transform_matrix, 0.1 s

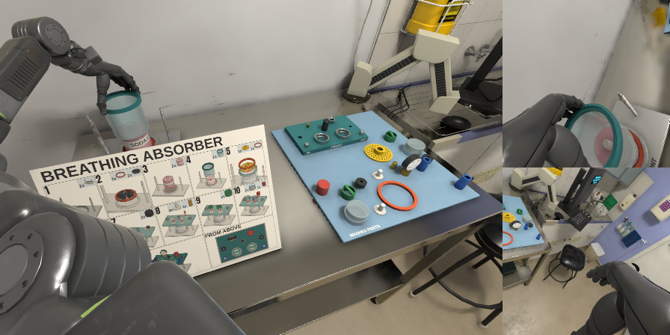R 363 -385 484, 0 0 -100, 100 0 0, 96, tips 15 -12 123, 21 106 124, 4 106 125, -13 107 122, -28 104 102. L 272 752 197, -1 1 -100, -94 -33 0, 96, tips 15 17 120, 21 -109 122, 4 -108 125, -12 -105 123, -28 -103 103. Base. Head 41 45. Camera 51 55 552, 53 46 -71, 66 -75 0
right matrix: 0.000 1.000 0.001 0.363 1.000 0.000 0.000 -0.385 0.000 0.001 -1.000 0.484; gripper: 0.096; thumb: 0.015 -0.012 0.123; index: 0.021 0.106 0.124; middle: 0.004 0.106 0.125; ring: -0.013 0.107 0.122; little: -0.028 0.104 0.102
left matrix: 0.329 -0.944 -0.006 0.272 -0.944 -0.329 0.013 0.752 -0.014 0.002 -1.000 0.197; gripper: 0.096; thumb: 0.015 0.017 0.120; index: 0.021 -0.109 0.122; middle: 0.004 -0.108 0.125; ring: -0.012 -0.105 0.123; little: -0.028 -0.103 0.103
base: 0.000 0.000 0.000
head: 0.720 0.787

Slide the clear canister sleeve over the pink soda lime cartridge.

left matrix: 0.329 -0.944 -0.011 0.272 -0.944 -0.329 0.019 0.753 -0.022 0.004 -1.000 0.180; thumb: 0.012 0.005 0.122; index: 0.019 -0.095 0.126; middle: 0.005 -0.098 0.126; ring: -0.011 -0.099 0.124
